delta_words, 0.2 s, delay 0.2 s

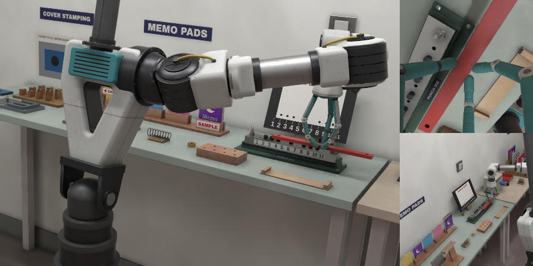R 381 446 1533, 1 100 2, -49 2 -87, 21, tips 0 -22 199, 10 10 197, -9 10 197. Base. Camera 530, 2 27 96, 100 -7 0

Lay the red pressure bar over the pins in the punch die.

R left 60 up 19 away 88 tipaway 1 close 15t500515495i490489495m509490496 B500500500
